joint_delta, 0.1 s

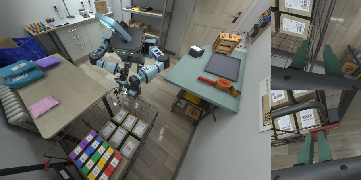R joints 129 2 -110 100 58 -84 124, 526 33 685, 53 -11 -84, -30 -95 -6, 10. L joints 140 35 -108 80 -82 83 119, 625 247 767, 1 7 -100, -97 26 1, 30. Torso joints 230. Base. Camera 1109 397 1490, -61 -20 -77, -29 96 -2

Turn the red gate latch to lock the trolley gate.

R520497522528524471511512 L525507511506513529498512 B500500500
